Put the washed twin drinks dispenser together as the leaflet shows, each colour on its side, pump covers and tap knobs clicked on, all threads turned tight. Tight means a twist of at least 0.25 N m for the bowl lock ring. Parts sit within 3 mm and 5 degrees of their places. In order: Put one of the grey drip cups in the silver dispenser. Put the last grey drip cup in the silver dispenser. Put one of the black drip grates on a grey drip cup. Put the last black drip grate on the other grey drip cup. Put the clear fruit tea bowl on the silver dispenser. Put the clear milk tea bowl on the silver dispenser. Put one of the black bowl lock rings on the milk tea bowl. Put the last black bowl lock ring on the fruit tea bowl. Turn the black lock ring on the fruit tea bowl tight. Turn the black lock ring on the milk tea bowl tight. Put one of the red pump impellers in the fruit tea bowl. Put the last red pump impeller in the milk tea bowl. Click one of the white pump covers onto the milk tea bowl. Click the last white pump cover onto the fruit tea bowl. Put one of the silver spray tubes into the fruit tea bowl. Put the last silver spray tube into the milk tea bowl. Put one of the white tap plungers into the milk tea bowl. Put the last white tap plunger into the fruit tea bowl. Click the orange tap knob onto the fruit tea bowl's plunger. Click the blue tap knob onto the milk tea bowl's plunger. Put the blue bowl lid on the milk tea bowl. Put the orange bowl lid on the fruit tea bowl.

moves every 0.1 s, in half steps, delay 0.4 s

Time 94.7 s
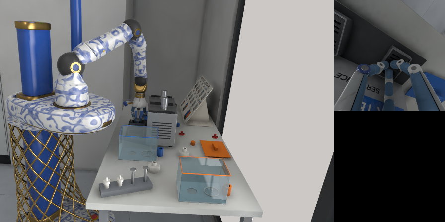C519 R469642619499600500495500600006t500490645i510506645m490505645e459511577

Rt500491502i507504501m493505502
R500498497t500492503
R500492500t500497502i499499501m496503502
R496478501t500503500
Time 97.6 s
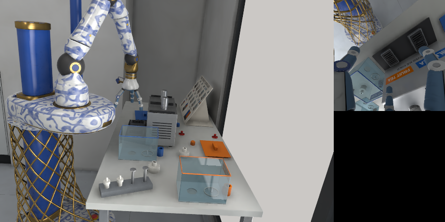C519 R460607586500600501594500533142t500418646i571541646m429541646e432476551

R549478422497564500500
R558488422497566500500
R562498420497566500500
R564504419499564499500
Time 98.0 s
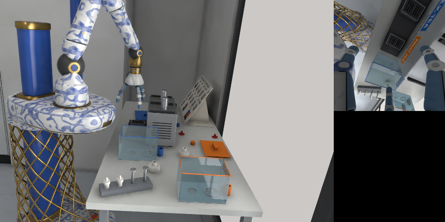C519 R468598570500600501599500484142t500418647i571541646m429541646e425472542

R564508419499564499500
R564510419497566500500
R564510422497566500500e545520504
R562510423499564499500
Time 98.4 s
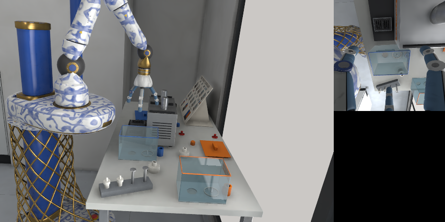C519 R481597553500600501579501439142t500418647i571541646m429541646e430473539

R562510423499564499500
R564510422499566499500
R562510423497566497500
R561510425496564499500
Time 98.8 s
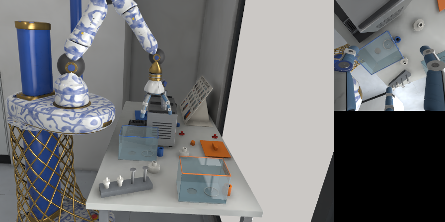C519 R495599536499600501540501408142t500418647i571541646m429541646e440477538

R562510423499566499500
R564512425499566499500
R561512425499564499500
R561512425499564499500
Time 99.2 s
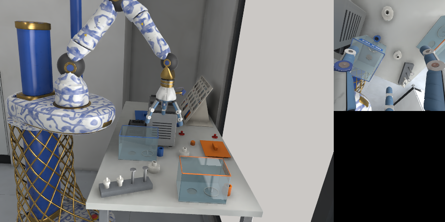C519 R509601519499600500491500400142t500418647i571541646m429541646e452484536

R561510425499564499500
R562512423499566499500
R562512426499566499500
R562514426499564499500
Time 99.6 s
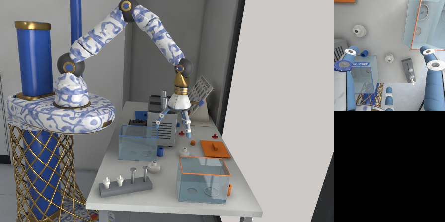C519 R523603502499600500444499417142t500418647i571541646m429541646e464495533

R558514427499562496500
R556514432499558496500
R549512441499550499500
R538510455499538499500
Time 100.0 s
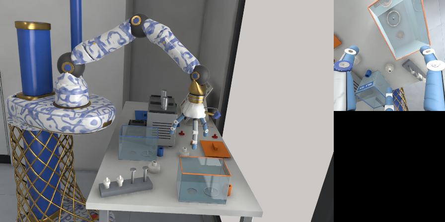C519 R536606486498600500412498453142t500418647i571541646m429541646e475509525

R525506468500528497500
R513502482500516497500
R507502493
R503500497500502500500
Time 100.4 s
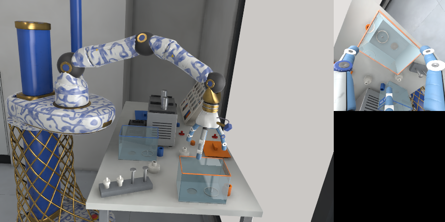C519 R547609473499600500401499489142t500418647i571541646m429541646e481525515

hold
hold
hold
hold
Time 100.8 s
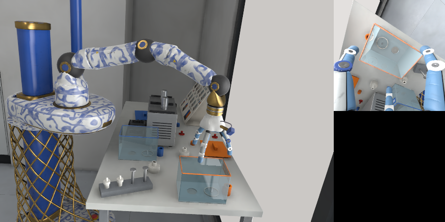C519 R549609471499600500400499497142t500418647i571541646m429541646e482528512

Rt500498499i501501499m499501499
Rt500491495i508505496m493505496
Rt500482488i516510489m484510489
Rt500478484i521512485m479512485
Rt500482486i517510486m483510486
Rt500490491m490506491
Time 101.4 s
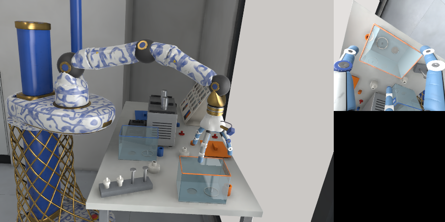C519 R549609471499600500400499497142t500415645i573542645m427542645e482528512

hold
hold
hold
R501510501t500505505i495497504m506497504
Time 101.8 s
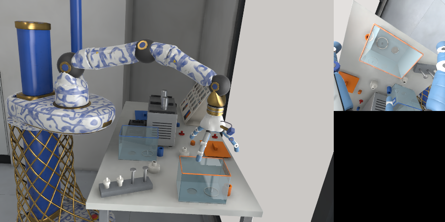C519 R549609471499600500400499497142t500392628i594554630m406554630e482528512

R503526503t500511510i489494508m511494508
R506548503499500499500t500512509i489493508m511493508
R506564503t500512509i490494507m510494508
R503562503t500513508i492495506m509494507
R503550500t500511507i489494508m511494508
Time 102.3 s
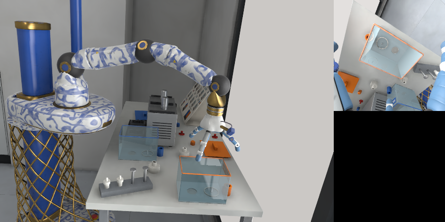C519 R549611471499600500400499497142t500394630i593554631m408553631e482530512

R500534500t500510506i490494507m511494507
R500520500t500507503i490494505m510494504
Rt500507502i494497503m504498502
Rt500499499m504498502
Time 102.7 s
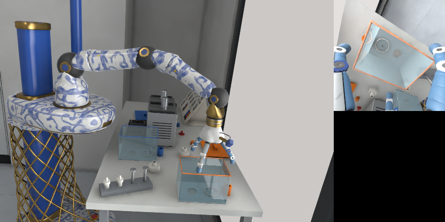C519 R550623472499600500400499497142t500411642i580546640m421546641e484537511

Rt500509502i483490506m518490506
Rt500519505i469482507m533481507
Rt500523506i465481507m536480507
hold
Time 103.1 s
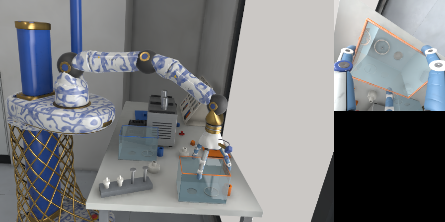C519 R550627471500600500400500497142t500417645i573542645m427542645e484539511

R500502500t500521505i468484506m532484506
Rt500520505i469485506m531484506
Ri470486506m530485506
R500500500
R499494501t500518504i471487506m529485506
R499482504i472487506m528486506
R497466508500494500500
R490446521500482500500t500517504i473488506m527487506
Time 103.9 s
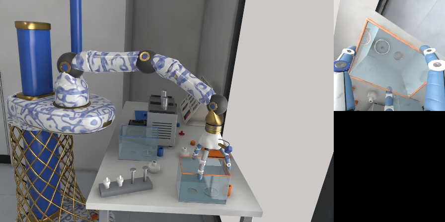C519 R550627471500600500400500497142t500418645i571539646m430539646e484539511

R482428536500470500500t500515504i475489506m525487506
R474420556500456500500t500514504i477490506m524488506
R466420569500444500500i478490506m522489506
R463426577501438501500t500513504i479491506m522490506
